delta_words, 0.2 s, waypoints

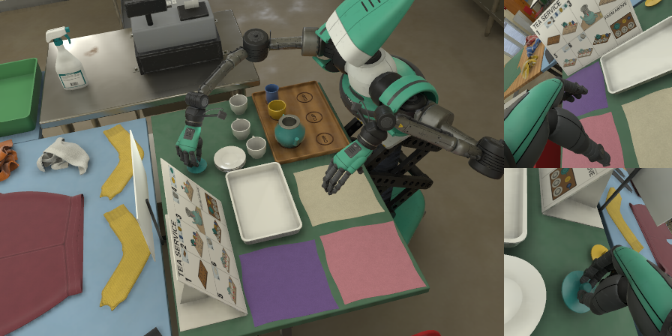R -290 1240 1194, 1 100 0, -38 0 -92, 9, tips 15 33 124, 21 57 126, 4 58 125, -12 52 122, -28 54 109. L 184 1069 934, 0 100 -1, 90 0 43, 96, tips 15 12 123, 21 -106 124, 4 -106 125, -13 -107 122, -28 -104 102. Base. Camera 1282, -5 73 68, 100 7 0

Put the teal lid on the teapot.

R up 12 close 9t501511496i500493498m500496498r500500500l500501500 L right 0 B500500500
